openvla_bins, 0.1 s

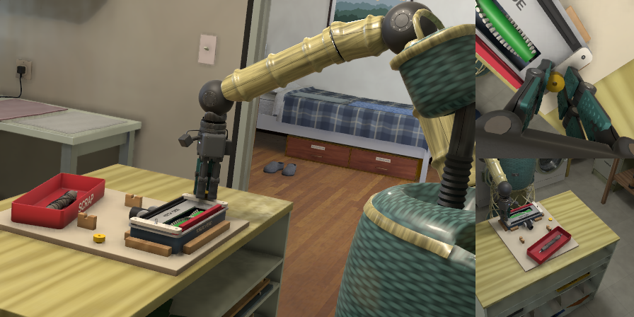R -80 77 1826, -12 97 22, -22 -24 94, 21. Camera 575, 11 -97 -22

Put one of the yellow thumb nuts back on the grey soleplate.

128 128 128 125 154 134 0
